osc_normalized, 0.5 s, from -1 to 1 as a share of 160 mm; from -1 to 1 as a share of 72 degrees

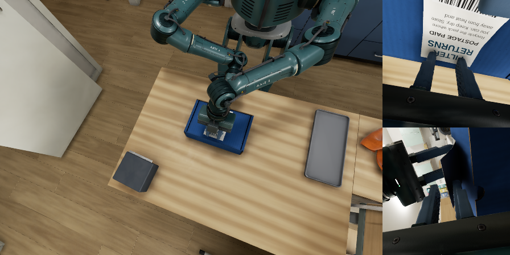R 520 -36 964, 100 4 -6, -6 0 -100, 20. L 617 -50 948, 28 -1 -96, 3 100 0, 30. Base. Camera 795 -3 1583, -27 -20 -94, -32 94 -11

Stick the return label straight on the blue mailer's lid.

[-0.204, -0.080, 0.020, 0.000, 0.000, 0.000, 0.63, 0.000, 0.000, 0.000, 0.000, 0.000, 0.000, 0.45, 0.000, 0.000, 0.000]
